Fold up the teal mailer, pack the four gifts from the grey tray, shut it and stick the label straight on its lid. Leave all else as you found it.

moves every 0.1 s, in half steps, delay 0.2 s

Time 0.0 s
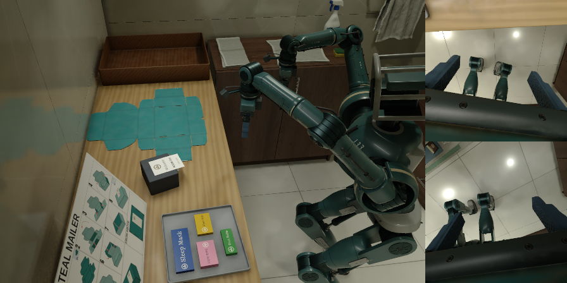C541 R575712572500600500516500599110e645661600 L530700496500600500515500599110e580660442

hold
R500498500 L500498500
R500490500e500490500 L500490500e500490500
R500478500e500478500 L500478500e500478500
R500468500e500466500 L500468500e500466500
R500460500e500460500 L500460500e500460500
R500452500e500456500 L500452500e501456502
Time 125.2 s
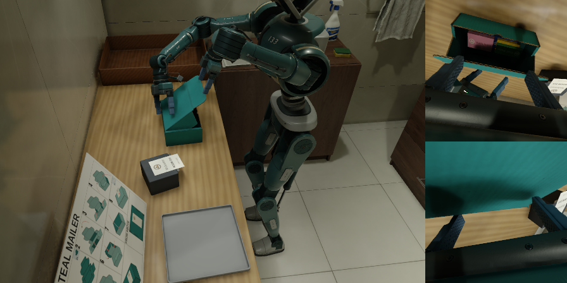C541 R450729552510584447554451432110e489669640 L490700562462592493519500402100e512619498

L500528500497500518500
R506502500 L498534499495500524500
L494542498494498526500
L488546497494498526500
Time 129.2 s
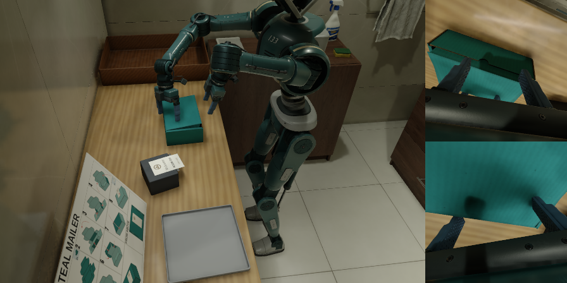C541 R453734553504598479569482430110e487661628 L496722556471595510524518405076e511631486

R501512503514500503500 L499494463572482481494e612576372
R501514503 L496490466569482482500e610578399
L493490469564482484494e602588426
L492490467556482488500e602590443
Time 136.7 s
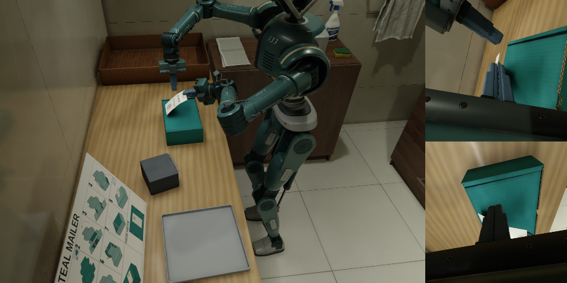C541 R458717581504598479598500520000e492651657 L470712566415537539543590508000e516674472

L500500500
L502502501
L507508505500502500500
L510516506500504500500
R501500498 L510522506
R498502488 L509522506500502500500
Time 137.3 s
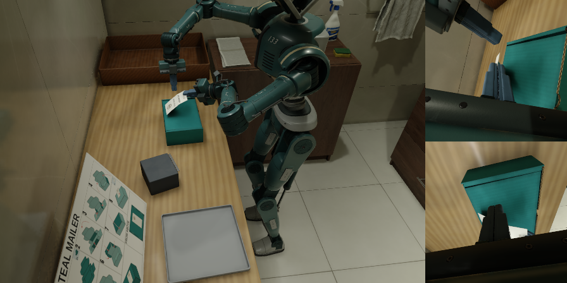C541 R458717581504598479598500520000e492651657 L471713567416537540543590508000e517675472

R495506470500502500500 L509520504
R491510451 L508516501
R489510440 L506514500e499504504
R490512438 L508514501
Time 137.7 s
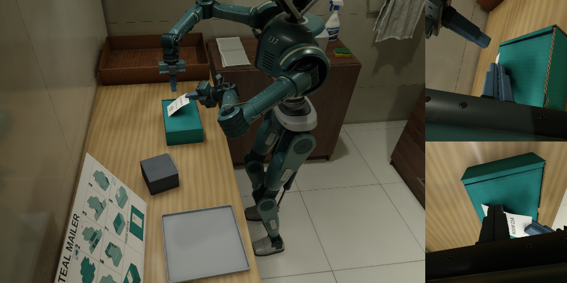C541 R457718577504598479598500519000e490652652 L473718568416537541543590507000e517678473

R493516448 L507516503
R496524462500502500500 L507518503
R501532481 L506522502
R506538496 L506526500
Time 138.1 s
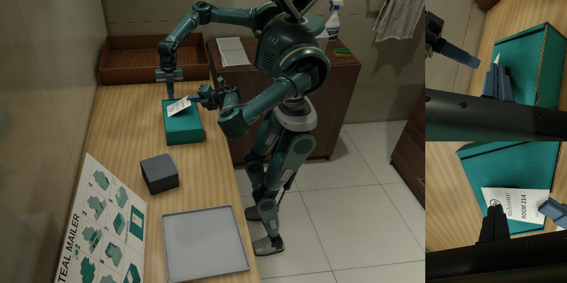C541 R455720566504598479598500519000e488654643 L475720568416537541543590507000e517679474

R506536502 L506526500
R504532501 L506522500
R502528501 L504516501
R502524501 L502508501
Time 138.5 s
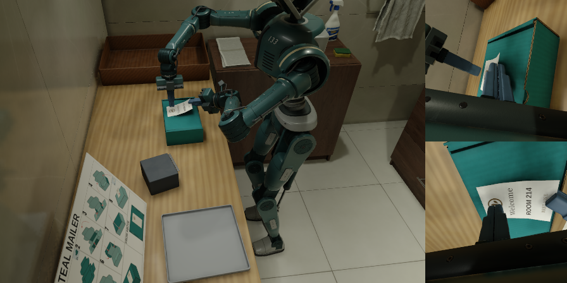C541 R456728564504598479598500518000e488658640 L476726568416537541543590507000e518684474

R500520500
R500514500
hold
R500512500 L500502500
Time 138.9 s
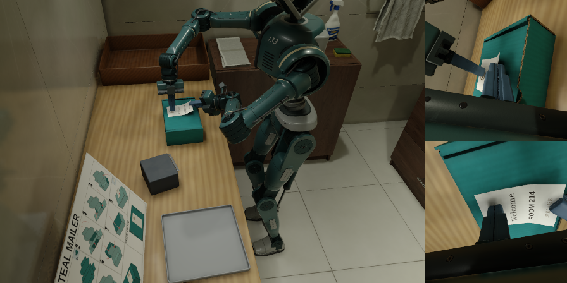C541 R457732564503598479598500518000e488660640 L476727568416537541543590507000e519684475

R500512500
hold
L500500500500500500513
hold
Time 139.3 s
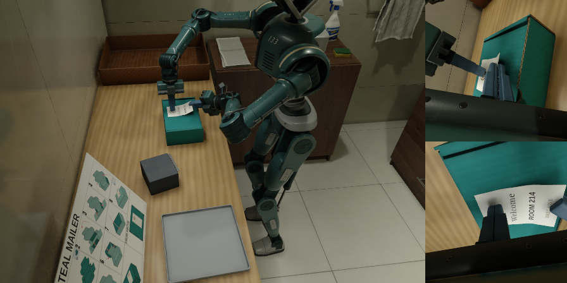C541 R457732564503598479598501518000e488660640 L476728568416537541543590507000e519685475

hold
hold
L501500496
L512494492
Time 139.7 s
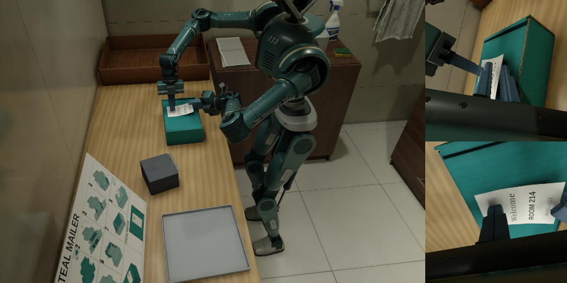C541 R457732564503598479598501518000e488660640 L477727568416537541543590507013e519685475

L523490485
L530486478e511490478
R500508500 L529488464e519486467
R500502500 L519490441e535474443
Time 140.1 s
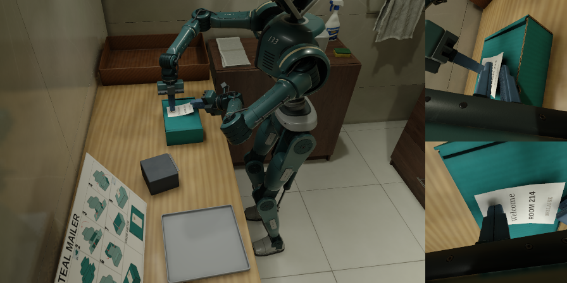C541 R457732564503598479598501518000e488660640 L480726566416537541543590507013e520684472

R506494502 L509492422e553468426
R520486504 L503494411e566462420
R536484508 L499494409e573458423
R544494509 L495494410e576456433
